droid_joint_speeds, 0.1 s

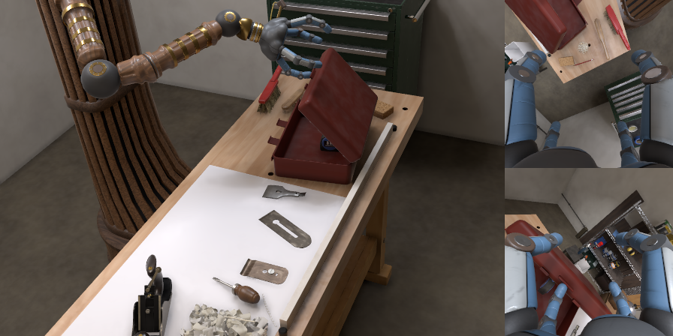R joints 49 62 -91 112 12 -50 146, 850 -80 363, 86 33 -37, 36 -93 0, 134, tips 0 -77 179, 77 0 179, 0 77 179, -83 -1 178. L joints -35 107 88 75 -105 -96 -24, 795 266 540, 1 -1 -100, -95 -30 0, 195, tips 0 110 179, 110 0 179, 0 -110 179, -110 0 179. Torso joints 537. Camera 1498 -1628 1215, -41 68 -61, 89 45 -9

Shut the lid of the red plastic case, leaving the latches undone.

[0.28, -0.21, -0.34, 0.23, -0.13, -0.11, -0.05, 0.31, 0.000, 0.000, 0.000, 0.000, 0.000, 0.000, 0.000, 0.000, 0.000, 0.011, 0.003, 0.004, 0.00, 0.00, 0.00, -0.01, 0.00, 0.00, 0.01, 0.00, 0.000, 0.000, 0.000, 0.000, 0.000, 0.000, 0.000, 0.000, 0.000, 0.000, 0.000, 0.000, -0.003]
